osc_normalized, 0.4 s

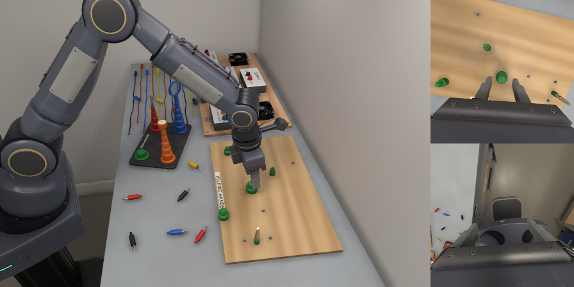R 304 54 324, 0 0 -100, 0 -100 0, 110. L 221 665 62, 3 14 -99, 97 -24 -1, 45. Base. Camera 711 337 671, -70 32 -64, 44 90 -3

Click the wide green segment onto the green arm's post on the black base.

[-0.001, -0.002, 0.000, 0.000, 0.000, 0.000, -1.00, -0.007, -0.005, -0.057, -0.005, -0.004, 0.000, 0.18, 0.000, 0.000, 0.000]
